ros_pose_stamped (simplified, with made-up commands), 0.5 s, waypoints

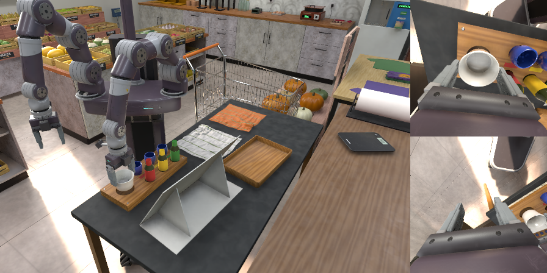R 287 -311 210, 1 0 -100, -33 94 0, 69. L 393 -32 102, 0 0 -100, -77 64 0, 85. Base. Camera 1266 188 836, -84 11 -54, 11 99 2
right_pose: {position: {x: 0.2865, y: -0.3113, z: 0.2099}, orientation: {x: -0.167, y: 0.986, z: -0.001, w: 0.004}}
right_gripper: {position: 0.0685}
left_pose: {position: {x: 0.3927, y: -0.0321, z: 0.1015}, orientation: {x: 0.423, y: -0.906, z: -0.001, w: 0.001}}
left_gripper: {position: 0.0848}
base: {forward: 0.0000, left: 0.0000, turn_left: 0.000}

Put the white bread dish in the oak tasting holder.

right_pose: {position: {x: 0.2865, y: -0.3112, z: 0.2099}, orientation: {x: -0.167, y: 0.986, z: -0.001, w: 0.004}}
left_pose: {position: {x: 0.3928, y: -0.0324, z: 0.0945}, orientation: {x: 0.427, y: -0.904, z: 0.000, w: 0.000}}
left_gripper: {position: 0.0749}
base: {forward: -0.0001, left: 0.0003, turn_left: 0.000}
